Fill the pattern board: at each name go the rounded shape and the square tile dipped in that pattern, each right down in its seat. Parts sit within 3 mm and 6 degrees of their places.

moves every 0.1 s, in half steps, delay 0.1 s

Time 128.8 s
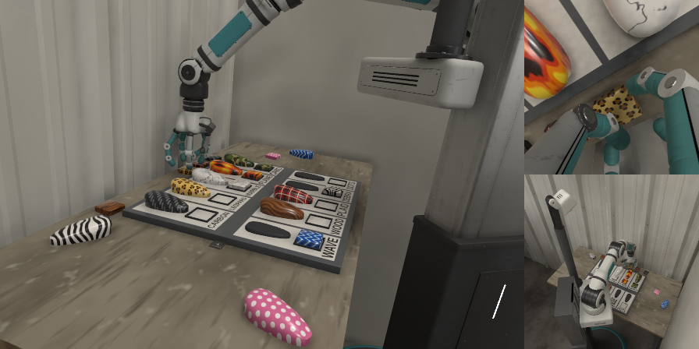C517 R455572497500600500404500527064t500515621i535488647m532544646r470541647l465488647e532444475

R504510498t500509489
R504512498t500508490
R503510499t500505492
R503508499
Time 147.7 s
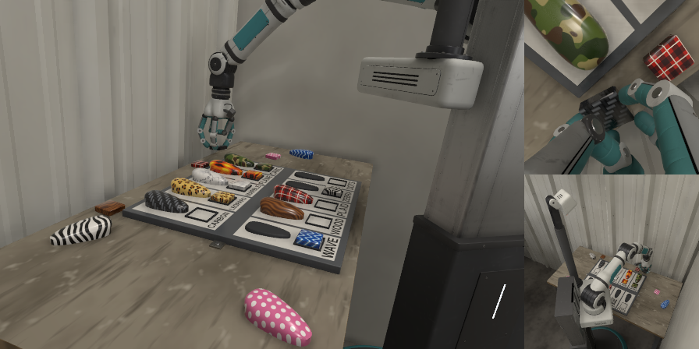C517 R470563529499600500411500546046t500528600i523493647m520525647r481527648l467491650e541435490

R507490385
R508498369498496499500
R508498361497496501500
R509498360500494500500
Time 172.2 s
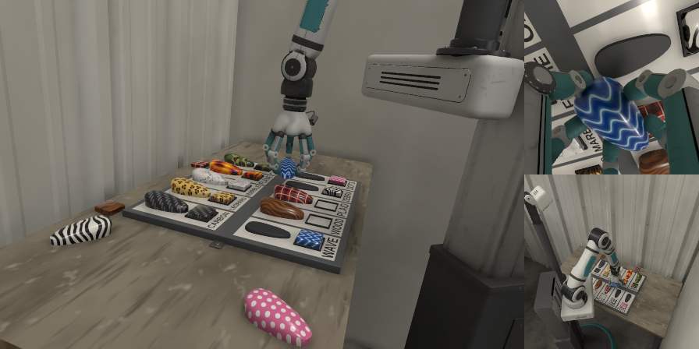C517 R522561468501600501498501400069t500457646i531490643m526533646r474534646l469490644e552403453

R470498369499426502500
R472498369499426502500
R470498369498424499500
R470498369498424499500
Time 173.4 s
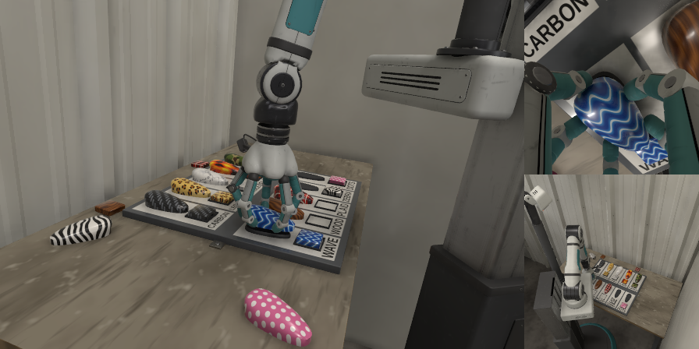C517 R507569406500600500594500466069t500457646i531490643m526533646r474534646l469490644e538409410

hold
Rm487493496r513493496
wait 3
R501500503
hold
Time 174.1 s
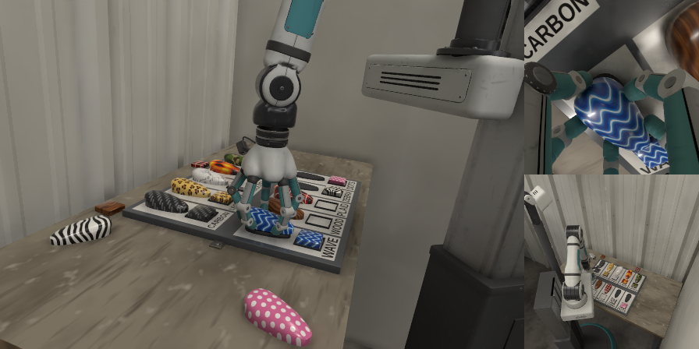C517 R507570406500600500594500465069t500457646i531490643m526534646r474534646l469489643e538410410

hold
hold
R502502504
R502508504500498500500
R502510504
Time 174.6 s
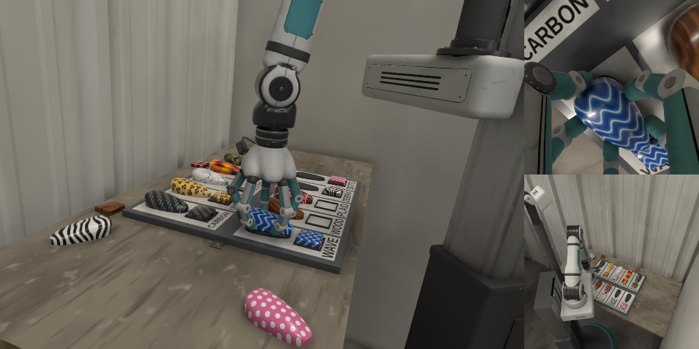C517 R507570406500600500594500466069t500457646i531490643m526534646r474534646l469489643e537411410

R502508501m486494496l503500499
R500506500
R500504500
R502502501
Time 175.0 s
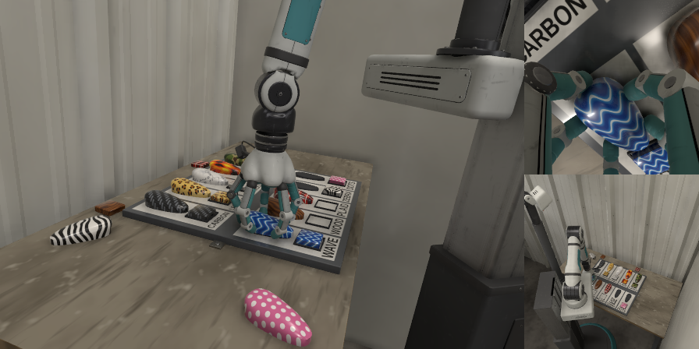C517 R506572406500600500594500466069t500457646i531490643m525534646r474534646l469489643e536412410

hold
hold
R502500501t500507498i497499499m491494497r509494497l502500499
Rt500503500i499500500m496498500r504498500l501500500
Rt500499500i501500500m500501500r500501500l499500500
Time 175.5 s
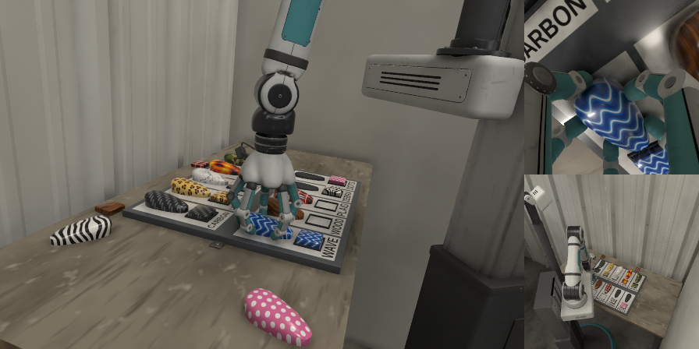C517 R506573407500600500594500466070t500457646i531490644m526534646r474534646l469490644e536413410

hold
R503496499t500499500i501499500m500501500r500501500l499499500
R503494499t500499500i501499500r500501500l499499500
R502484501t500497500i503499500m501503500r499503500l497499500
R501472506t500493500i510497502m504506500r496507500l490497502
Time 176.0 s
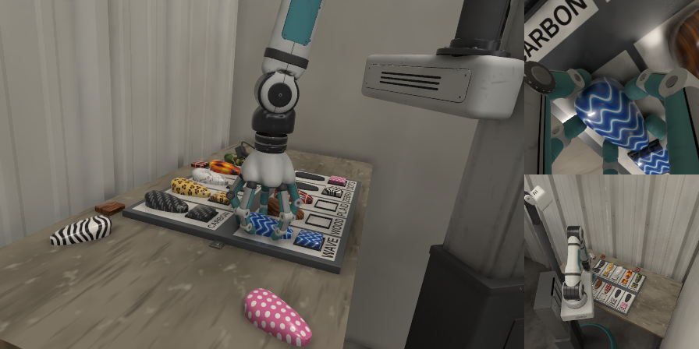C517 R506572407500600500594500466074t500454647i533489644m527536646r473536646l467489644e536411410

R496460517499502502500t500492500i514496502m504507500l486496502
R489454531500506500500t500495500i513496502m502504500r498504500l487496502
R479462553500510500500t500499500m501502500
R470474574500514500500i505498501
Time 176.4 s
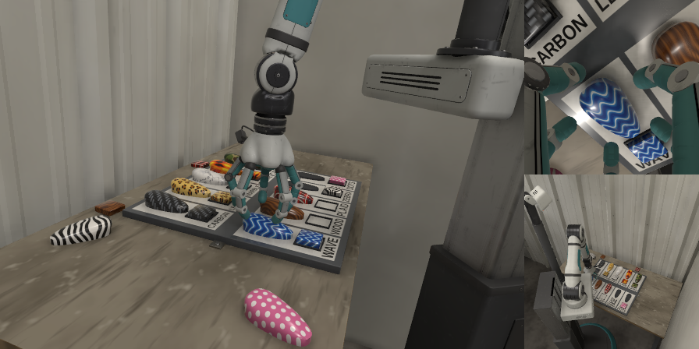C517 R504564411500600500593500464087t500448647i545485646m530541646r469541646l455485646e540406413

R462488597500516500500l498499501
R455496614500518500500
R453500620500520500500
R452498622502522501500
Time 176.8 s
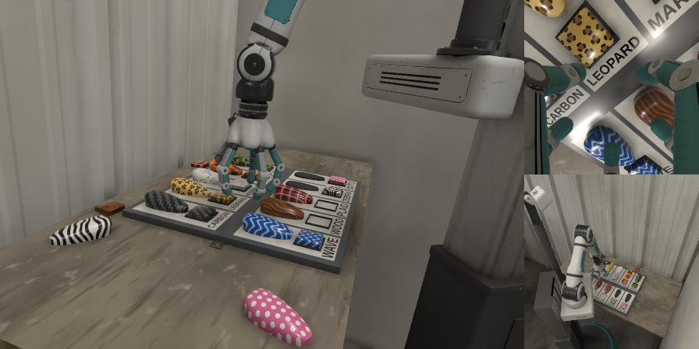C517 R495562433500600499588500452087t500448647i548484647m530541646r470542646l452484647e540406426

R451498624502522501500
R452498622502522501500
R452498622503520499500
R452498622503520499500
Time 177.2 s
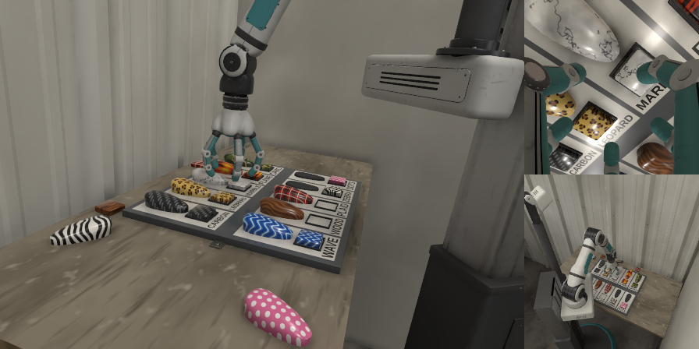C517 R483562463500600500578500437087t500448647i548484647m530541646r470542646l451484647e538415444

R452498622502522501500
R451498621502522501500
R452498619502520501500
R453498618502520501500
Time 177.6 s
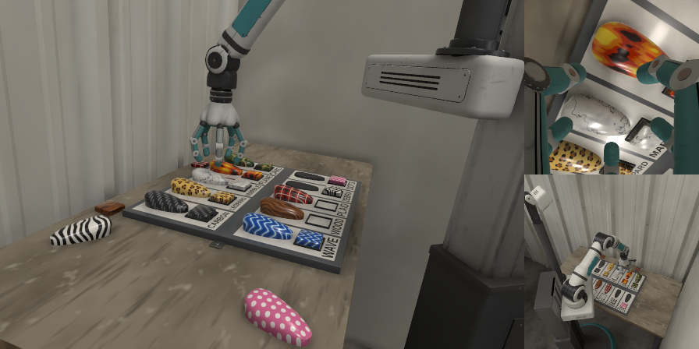C517 R474562487501600500568500427087t500448647i548484647m530541646r470542646l451484647e537423453

R457498608502518501500
R464502594502516501500
R472512570502512501500
R481520550502510501500
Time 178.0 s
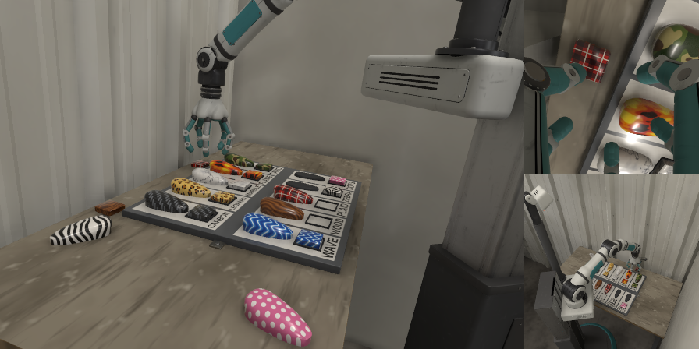C517 R465563509501600500558499418087t500448647i548484647m530541646r470542646l452484647e536439464

R489522527
R498520511
R501510503
hold
